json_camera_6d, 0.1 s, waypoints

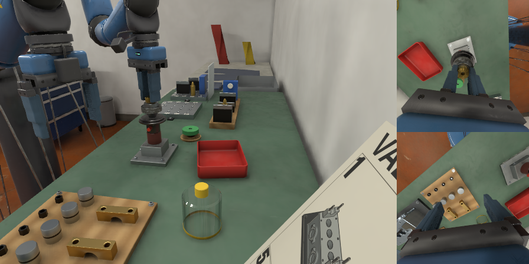R -238 -19 477, 5 93 36, 57 -32 76, 94. L -125 -94 669, 2 92 38, -76 -23 60, 26. Camera 340, -2 -92 -38
{"right": {"position": [-0.238, -0.019, 0.477], "rotation": [-0.821, -0.168, 0.546, 0.569, -0.325, 0.755], "gripper": 0.094}, "left": {"position": [-0.125, -0.094, 0.669], "rotation": [-0.646, 0.305, -0.700, -0.763, -0.232, 0.603], "gripper": 0.026}}

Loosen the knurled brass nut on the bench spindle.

{"right": {"position": [-0.237, -0.019, 0.477], "rotation": [-0.821, -0.165, 0.547, 0.568, -0.326, 0.755], "gripper": 0.094}, "left": {"position": [-0.125, -0.093, 0.670], "rotation": [0.031, 0.381, -0.924, -0.999, 0.031, -0.021], "gripper": 0.016}}
